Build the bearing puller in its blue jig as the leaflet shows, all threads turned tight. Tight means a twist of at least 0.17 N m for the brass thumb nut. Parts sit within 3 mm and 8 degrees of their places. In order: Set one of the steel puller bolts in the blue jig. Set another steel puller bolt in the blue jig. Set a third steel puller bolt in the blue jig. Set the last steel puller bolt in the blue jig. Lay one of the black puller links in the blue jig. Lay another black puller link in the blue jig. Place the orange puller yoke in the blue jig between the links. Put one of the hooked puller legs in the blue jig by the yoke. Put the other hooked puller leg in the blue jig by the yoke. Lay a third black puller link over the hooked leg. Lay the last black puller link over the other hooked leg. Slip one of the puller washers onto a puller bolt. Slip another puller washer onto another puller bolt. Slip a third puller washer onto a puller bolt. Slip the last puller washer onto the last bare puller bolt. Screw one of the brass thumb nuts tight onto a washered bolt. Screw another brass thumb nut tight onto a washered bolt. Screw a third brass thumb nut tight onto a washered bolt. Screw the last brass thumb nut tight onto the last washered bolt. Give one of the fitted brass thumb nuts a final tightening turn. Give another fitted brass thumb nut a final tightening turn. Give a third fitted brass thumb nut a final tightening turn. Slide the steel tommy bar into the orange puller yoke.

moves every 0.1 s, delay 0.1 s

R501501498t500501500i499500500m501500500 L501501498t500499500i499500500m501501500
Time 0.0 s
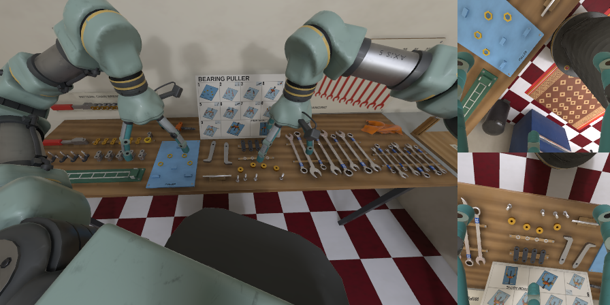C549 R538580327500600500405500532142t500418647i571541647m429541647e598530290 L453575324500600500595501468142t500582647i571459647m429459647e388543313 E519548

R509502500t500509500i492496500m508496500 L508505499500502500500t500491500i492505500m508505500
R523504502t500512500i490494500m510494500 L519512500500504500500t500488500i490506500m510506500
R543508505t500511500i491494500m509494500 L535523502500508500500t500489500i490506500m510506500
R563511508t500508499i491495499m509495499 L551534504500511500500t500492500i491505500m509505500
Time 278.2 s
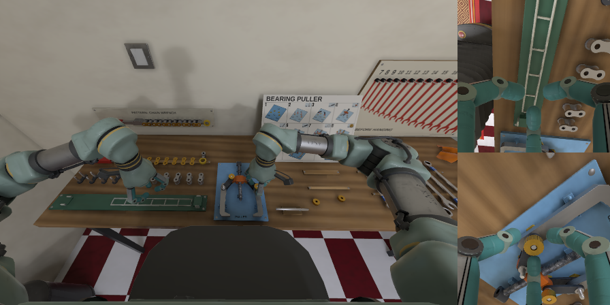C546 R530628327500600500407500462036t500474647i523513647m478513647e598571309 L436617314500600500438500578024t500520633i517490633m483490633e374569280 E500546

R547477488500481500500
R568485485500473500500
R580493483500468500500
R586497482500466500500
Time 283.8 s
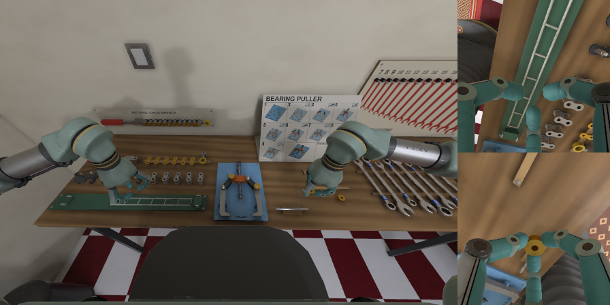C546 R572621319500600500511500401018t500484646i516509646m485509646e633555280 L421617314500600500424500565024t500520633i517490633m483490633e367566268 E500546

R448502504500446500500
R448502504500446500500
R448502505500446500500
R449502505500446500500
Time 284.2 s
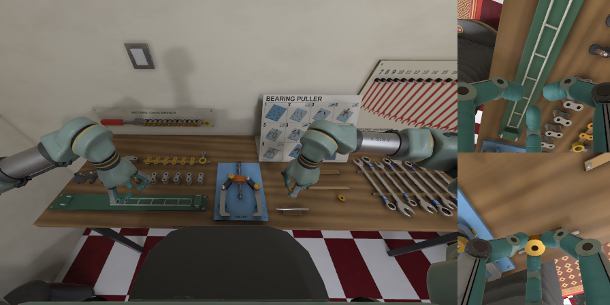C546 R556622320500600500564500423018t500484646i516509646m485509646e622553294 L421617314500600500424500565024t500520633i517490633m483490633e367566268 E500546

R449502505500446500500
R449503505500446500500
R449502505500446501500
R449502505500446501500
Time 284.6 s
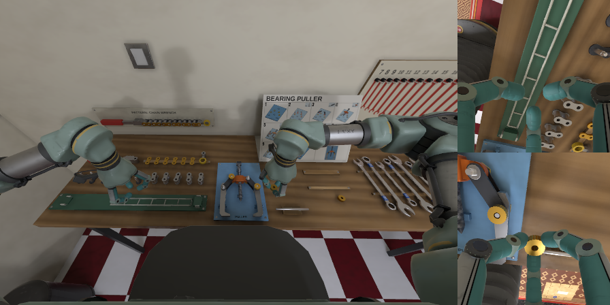C546 R540622322501600500596499472018t500484646i516509646m485509646e608550306 L421617314500600500424500565024t500520633i517490633m483490633e367566268 E500546

R449502505500446501500
R449502505500446500500
R449502505500446500500
R449502505500446501500
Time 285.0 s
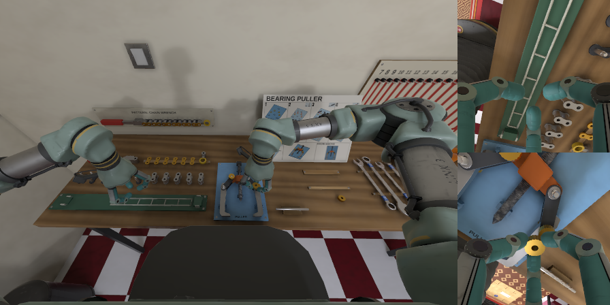C546 R524623324500600500596500530018t500484646i516509646m485509646e592547314 L421617314500600500424500565024t500520633i517490633m483490633e367566268 E500546

R449502504500446501500
R450502504500447501500
R452501504500449501500
R457502504500454500500
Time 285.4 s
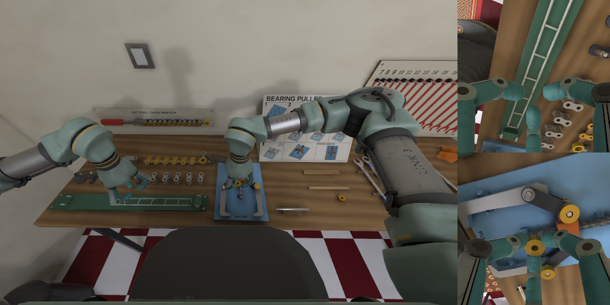C546 R508623326500600500563500577018t500484646i516509646m485509646e575544319 L421617314500600500424500565024t500520633i517490633m483490633e367566268 E500546

R470501502501467500500
hold
R495500499
R500500498500498501500
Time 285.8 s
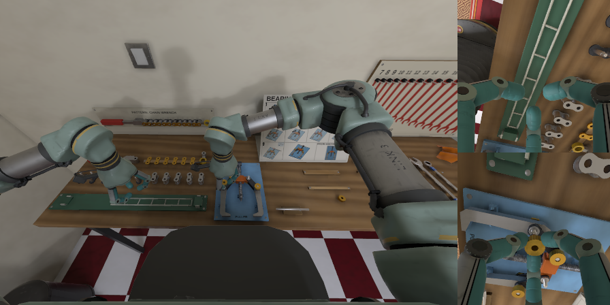C546 R497624327501600500527500596018t500484646i516509646m485509646e564542320 L422617314500600500424500565024t500520633i517490633m483490633e367566268 E500546

hold
hold
hold
hold
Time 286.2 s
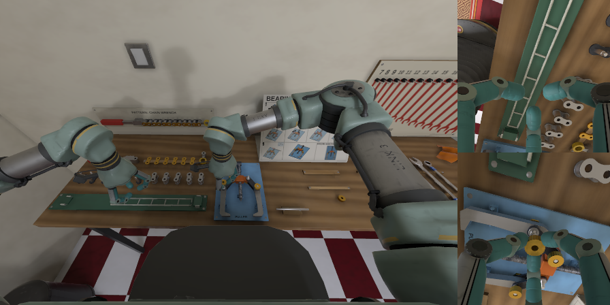C546 R496624327500600500525500597018t500484646i516509646m485509646e563542320 L422617314500600500424500565024t500520633i517490633m483490633e367566268 E500546

R502500498
R503501497
hold
L502500499
R501500498
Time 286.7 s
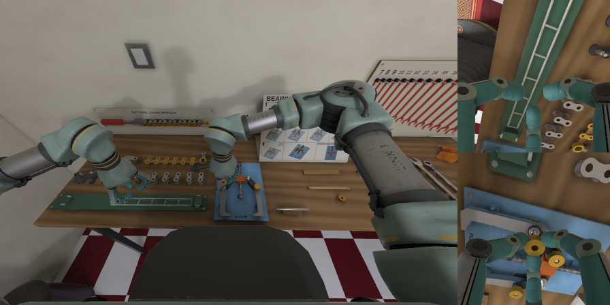C546 R497624327500600500526500597018t500484646i516509646m485509646e564543320 L422617314500600500424500565024t500520633i517490633m483490633e367566268 E500546

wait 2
R500502498
R499503498500500499500
R499505497
R500505498
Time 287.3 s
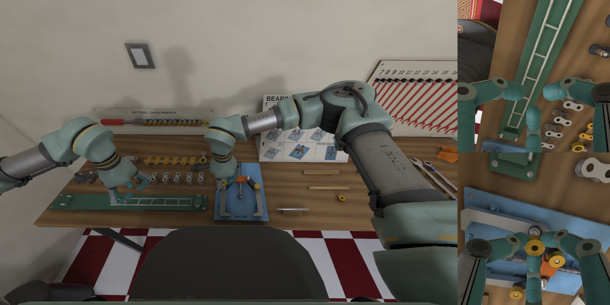C546 R497624327500600500526500597018t500484646i516509646m485509646e564543320 L422617314500600500424500565024t500520633i517490633m483490633e367566268 E500546

R501507498
R501507498 L501500498
R501508498
R501508498
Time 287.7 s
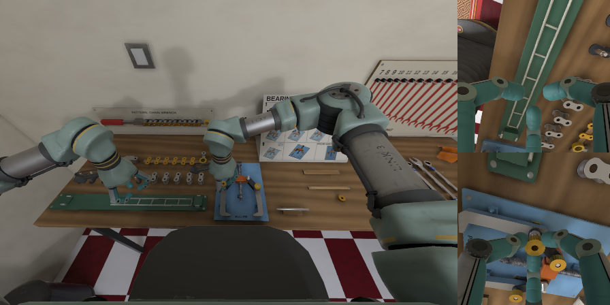C546 R497626327501600500526500597018t500484646i516509646m485509646e563544321 L422617314500600500424500565024t500520633i517490633m483490633e367566268 E500546

R501507498
hold
hold
hold
